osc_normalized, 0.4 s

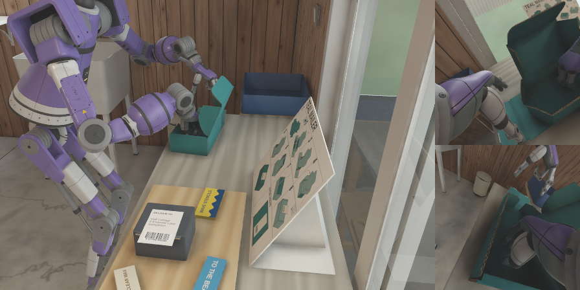R 422 -43 19, -2 -8 -100, 29 95 -8, 21, tips 15 29 124, 24 65 125, 6 66 126, -10 40 66. L 450 177 106, -1 -21 -98, -97 22 -4, 96, tips 15 12 123, 23 -105 124, 6 -106 125, -10 -40 66. Base. Camera 650 -1244 646, -9 88 -47, 99 11 1

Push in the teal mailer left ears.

[0.000, 0.000, 0.000, 0.000, 0.000, 0.000, 0.34, 0.000, 0.000, 0.000, 0.000, 0.000, 0.000, 0.000, 0.000, 0.000, 0.000, 0.000, 0.000, 0.036, -0.067, -0.120, 0.110, -0.126, 0.092, -0.75, -0.002, -0.067, 0.013, 0.006, 0.061, 0.010, -0.001, 0.047, 0.000, 0.000, 0.000, 0.000, 0.000, 0.000, 0.000]
